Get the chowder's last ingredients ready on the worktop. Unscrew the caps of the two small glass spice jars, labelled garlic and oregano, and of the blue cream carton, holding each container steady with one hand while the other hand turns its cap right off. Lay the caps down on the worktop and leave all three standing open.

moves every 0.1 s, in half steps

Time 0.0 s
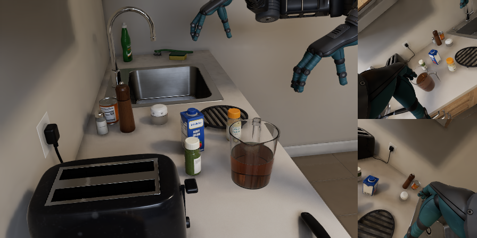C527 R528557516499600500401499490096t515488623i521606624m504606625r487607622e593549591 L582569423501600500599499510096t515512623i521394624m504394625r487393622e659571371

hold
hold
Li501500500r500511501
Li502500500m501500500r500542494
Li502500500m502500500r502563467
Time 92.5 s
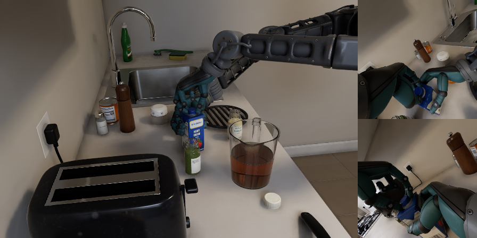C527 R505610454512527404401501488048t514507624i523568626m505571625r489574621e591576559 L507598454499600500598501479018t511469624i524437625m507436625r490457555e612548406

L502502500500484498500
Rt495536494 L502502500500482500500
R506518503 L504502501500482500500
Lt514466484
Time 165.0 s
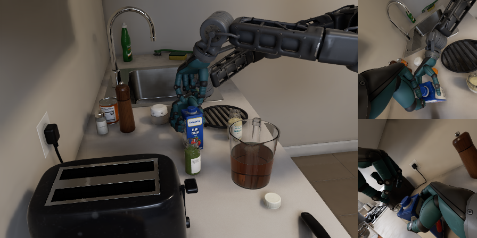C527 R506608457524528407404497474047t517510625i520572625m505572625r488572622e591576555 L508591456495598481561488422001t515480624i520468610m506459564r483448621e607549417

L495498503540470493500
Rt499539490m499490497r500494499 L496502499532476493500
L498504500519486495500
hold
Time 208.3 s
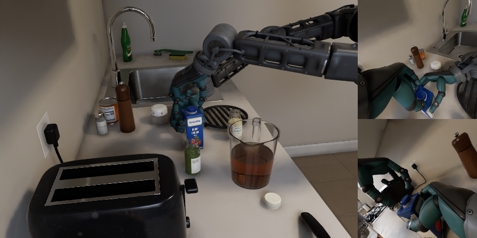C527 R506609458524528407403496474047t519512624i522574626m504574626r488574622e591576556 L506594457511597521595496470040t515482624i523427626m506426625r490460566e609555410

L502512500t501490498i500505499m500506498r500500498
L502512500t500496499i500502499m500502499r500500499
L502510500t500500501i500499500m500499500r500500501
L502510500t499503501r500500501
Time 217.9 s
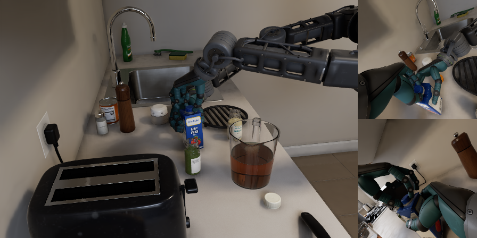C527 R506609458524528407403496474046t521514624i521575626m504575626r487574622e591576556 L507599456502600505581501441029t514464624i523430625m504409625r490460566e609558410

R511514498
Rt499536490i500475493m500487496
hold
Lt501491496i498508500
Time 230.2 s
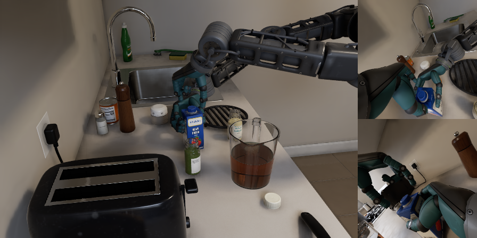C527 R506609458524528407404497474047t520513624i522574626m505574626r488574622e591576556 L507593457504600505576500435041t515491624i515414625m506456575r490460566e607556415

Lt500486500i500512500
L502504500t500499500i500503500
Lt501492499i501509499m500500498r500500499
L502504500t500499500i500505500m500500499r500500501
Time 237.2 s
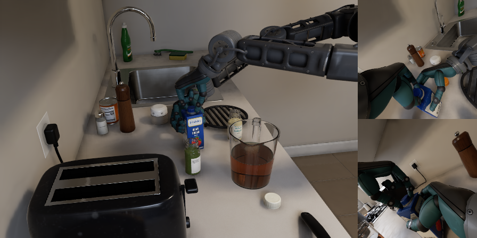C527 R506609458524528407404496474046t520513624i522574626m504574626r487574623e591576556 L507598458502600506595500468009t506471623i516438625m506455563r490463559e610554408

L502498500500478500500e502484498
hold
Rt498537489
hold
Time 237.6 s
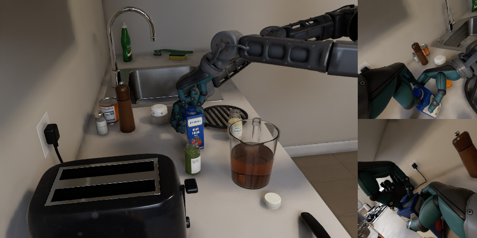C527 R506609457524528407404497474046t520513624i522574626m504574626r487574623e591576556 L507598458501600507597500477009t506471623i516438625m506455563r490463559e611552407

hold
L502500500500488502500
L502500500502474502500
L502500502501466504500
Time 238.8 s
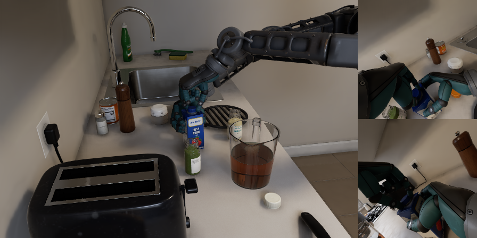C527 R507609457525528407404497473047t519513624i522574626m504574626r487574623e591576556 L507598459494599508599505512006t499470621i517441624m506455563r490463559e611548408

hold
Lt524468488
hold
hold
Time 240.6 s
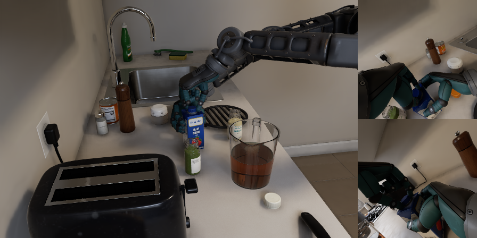C527 R507609458525528407404497473047t519512624i522574626m504574626r487574623e591576556 L507598459494600508599505511007t500471622i517441624m506455563r490463559e611548408

hold
L500500500500484500500
L500500502500470498500
L497502504498464498500
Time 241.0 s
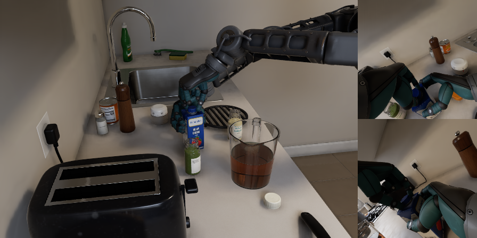C527 R507609458525528407404497473047t518512624i522574626m504574626r487574623e591576556 L507598459494600507598505520007t500470622i517442624m506455563r490463559e611547410

R504510501 L497502504498466498500
L500500502498478500500
L502500500500490500500
R502512498t502537490m501488496
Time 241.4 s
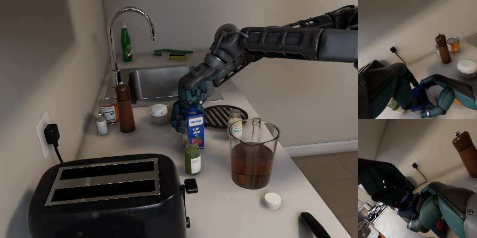C527 R507609458525528407404497473047t518513624i522574626m504575626r487575623e591576556 L506599460493600506594504535005t497470621i518444624m506455563r490463559e609547414

hold
hold
hold
hold
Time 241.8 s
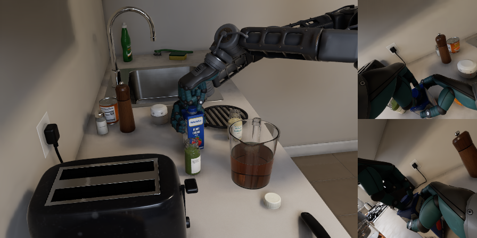C527 R507609458525528407404497473047t519512624i522574626m504574626r487574623e591576556 L506599459493600506594504535005t497470621i518444624m506455563r490463559e609547414

L500500500500490500500
L500502500500482498500
L498502502500478498500
Rt503538490 L498502500500478498500
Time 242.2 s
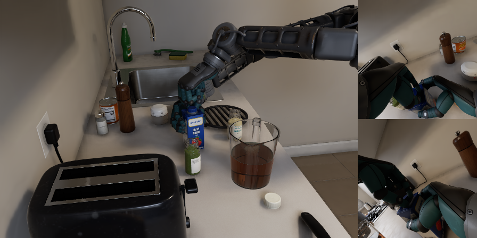C527 R506609457525528407404497473047t520513624i522574626m504574625r487574623e591576556 L506599460494600506590503544000t515463622i519456619m506455563r490463559e608547416

L500502498498486500500t519469487
Lt512475488
hold
R504512503 L501502496
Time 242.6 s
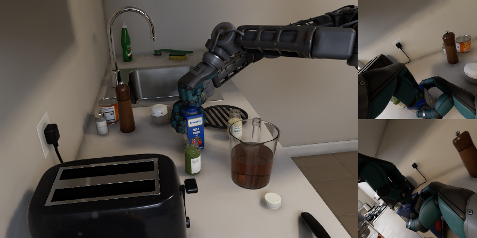C527 R506609457524528407404496474047t521513624i522574626m504574625r488574623e591576556 L506598460494600505588503548000t517464622i519456618m506455563r490463559e607546418

hold
hold
L502494502t507482492i502507496m500501505r500499503
Rt499538490 L501488504t497519502i496469507m500501511r500497507
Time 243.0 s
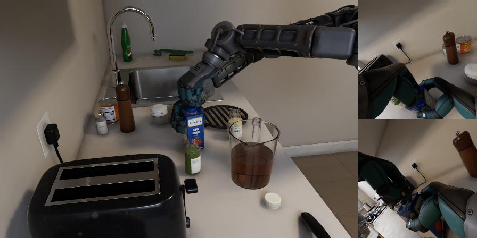C527 R506609457524528407404496474046t521513624i522574626m504574625r488574623e591576556 L505597460494600505588504548000t518464622i518455619m506456566r490462561e607546419

L501480504t497520502i496468507
L502480498500504500500t497518502i497471506
L502486498500520500500t499507500
L503494496500540498500i500498500
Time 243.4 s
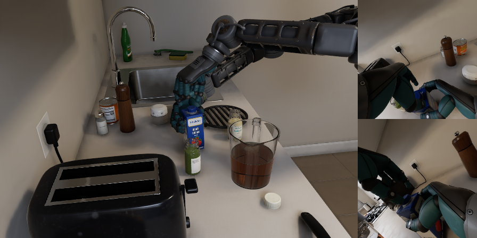C527 R506609458524528407404496474046t521512624i522574625m504574625r488573623e591576556 L505594460494600505590504544027t515482624i515424625m506456574r490460566e608545418

L505500495500560498500
L505500493500574498500t500499500i500501500e517518452
L505502493500580498500i500501500e513524462
L505500493500582498500e506530477
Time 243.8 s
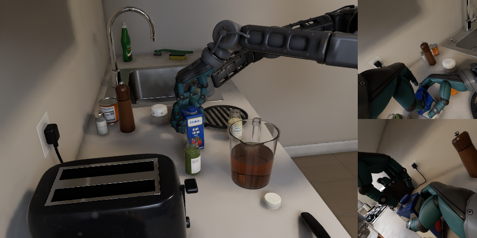C527 R506609458524528407404497474046t521512624i522574625m504574625r487573623e591576556 L506594459499600507599501490026t515481624i515425625m506456574r490460566e610549409

L505500493500582498500i500501500e499534494
L503500494500580500500
L503502496500570500500
Rt498538490 L505502497500556500500
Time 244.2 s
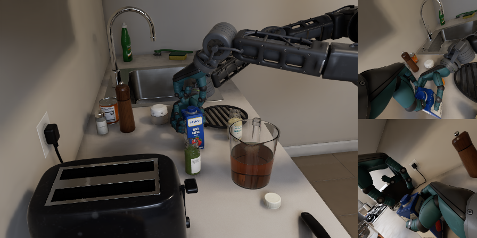C527 R506609458524528407404497474046t521512624i522574625m504574625r487573623e591576556 L507594458504600506582500442025t515481624i515425625m506456574r490460566e609555411

L504502499500534500500
hold
hold
hold
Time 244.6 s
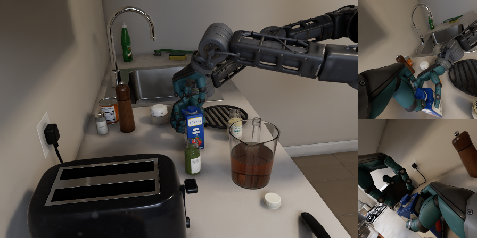C527 R506609458524528407404497474046t520512624i522574625m504574625r487573623e591576556 L507594458505600506575500434025t515481624i515425625m506456574r490460566e607557414

hold
hold
L500502498
hold
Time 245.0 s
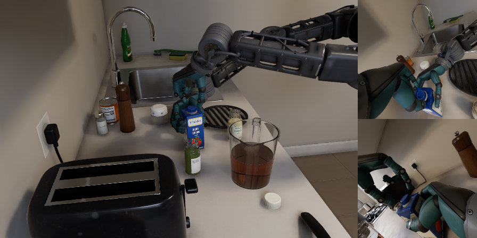C527 R506609458524528407404497474046t520512624i522574625m504574625r487573623e591576556 L507594457504600506575500434025t515481624i515425625m506456574r490460566e607557414

hold
hold
L500508498
L500512498
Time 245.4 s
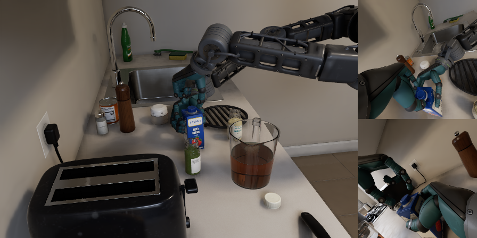C527 R506609458524528407404497474046t520512624i522574625m504574625r487573623e591576556 L507595457505600506575500434025t515481624i515425625m506456574r490460566e607557414

L498518498
L500518498
L500518498
Rt497537490m499489497 L502514498
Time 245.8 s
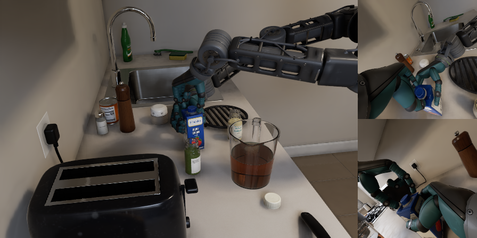C527 R506609458524528407404497474046t520512624i522574625m504574625r487573623e591576556 L506598457505600506575500434025t515481624i515425625m506456574r490460566e607559414

L502510500
hold
hold
hold
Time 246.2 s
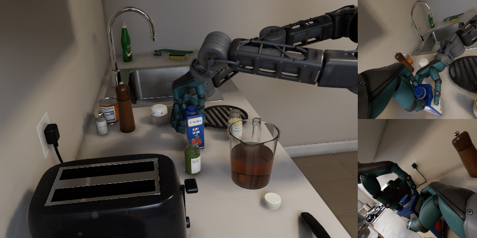C527 R506609458524528407404497474046t520512624i522574625m503574625r487573623e591576556 L506599457504600506575500434025t515481624i515425625m506456574r490460566e607559414

Lt500496500i500505500
hold
Li500505500
Lt500497500i500505500
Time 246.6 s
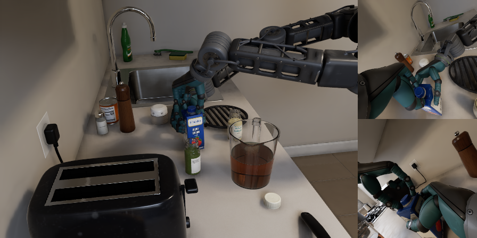C527 R506609458524528407404497474046t520512624i522574625m503574625r487573623e591576556 L506599457504600506575500434019t516477624i515430625m506456574r490460566e607559414

Lt499497500i500505500
Lt499497500i500505500
Lt499497500i500505500
Lt500496500
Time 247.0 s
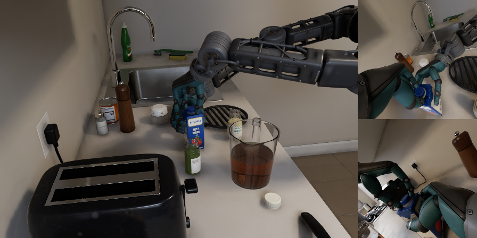C527 R506609458524528407404497474047t520512624i522574625m503574625r487573623e591576556 L506599457504600506575500434014t515474624i515435626m506456574r490460566e607559414

Li500500499
Lt501494499i501509498
Lt502481494i504522492m500500498r500500498
Lt503469488i506533485m500500497r500500497
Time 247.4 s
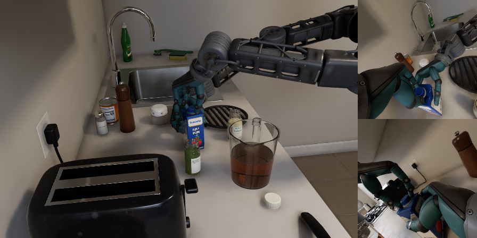C527 R506609458524528407404497474047t520512624i522574625m503574625r487573623e591576556 L506599457504600506575500434011t515473624i516436625m506456573r490460565e607559414

Lt504466486i507535483m500500497
R504510501 Lt504466486i506535483m500500497r500500497
Lm500500497r500500497
R504512503 Lt504466485m500500497
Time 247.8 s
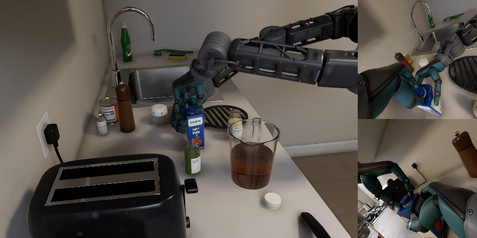C527 R507609458524528407404497474047t519512624i522574625m503574625r487573623e591576556 L506599457504600506575500434010t515472624i515437625m507456569r490460561e607559414

Lm500500497r500500497
hold
R504510501 Li507535482m500500497r500499497
hold
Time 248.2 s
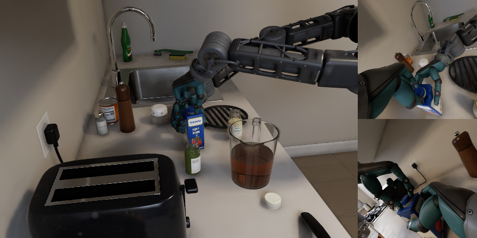C527 R507609458524528407404497474046t519512624i522574625m503574625r487574623e591576557 L507599457504600506575500434010t515472624i515437625m507456566r490459558e607559414

R504512501 Lm500500497
Lr500504501
hold
hold
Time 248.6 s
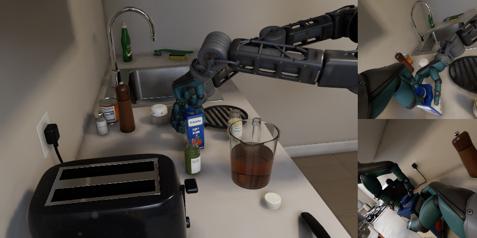C527 R507609458524528407404497474046t519512624i522574625m503574625r487574623e591576556 L506599457504600506575500434010t515472624i515437625m507456563r490462558e607559414

hold
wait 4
Rt497537490i499477494m501490498r501494499
hold
hold
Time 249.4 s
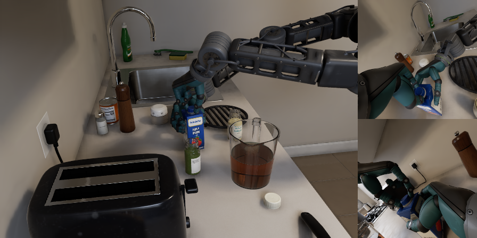C527 R507609458524528407404497474047t519512624i522574625m504574626r488574623e591576557 L507599457504600506575500434010t515472624i515437625m507456563r490463558e607559414

L502500498500486500500
L502500500500474500500
L504502501502468502500e514486466
L506500503502468502500
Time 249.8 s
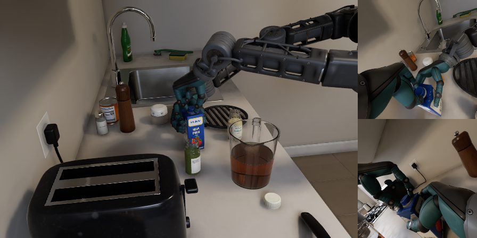C527 R507609458524528407404497474047t519512624i522574625m504574626r488574623e591576557 L507599457503600506582501443010t514471624i515437625m507456563r490463558e609558410

L506500503502466502500
L504500503502468502500
L502500502502480502500
R502510500
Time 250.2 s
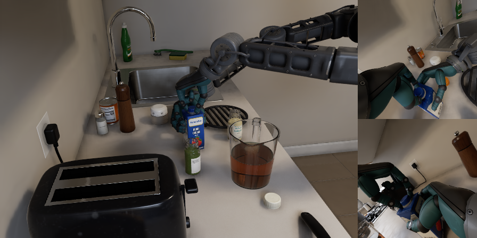C527 R507609458524528407404497474047t519512624i522574625m504574626r488574623e591576557 L507599457499600508593503464009t509471623i516438625m507456563r490463558e611555406

hold
hold
L502502502500488500500
L502502502500476500500
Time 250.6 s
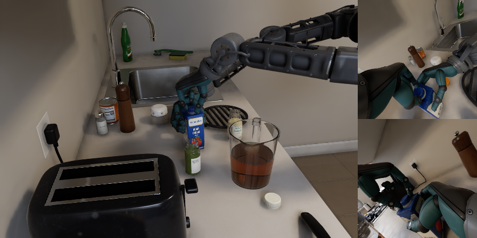C527 R507609458525528407404497474047t519512624i522574625m504574626r488574623e591576556 L507599457499600508594504467009t508471623i516438625m507456563r490463558e612555405

L502502502500470500500
Rt499538490i498478494 L502502502500468500500
L502502502500468500500
L502502502500468500500
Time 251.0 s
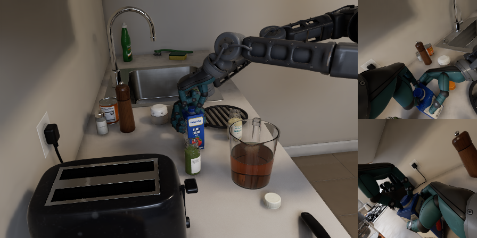C527 R507609458525528407404497473047t519512624i522574625m504574626r488574623e591576556 L507599457497600507599504488007t504470622i516439625m507456563r490463558e612552405

L502502502500468500500e498480510
L502502502500470500500
L502502502500482500500
hold
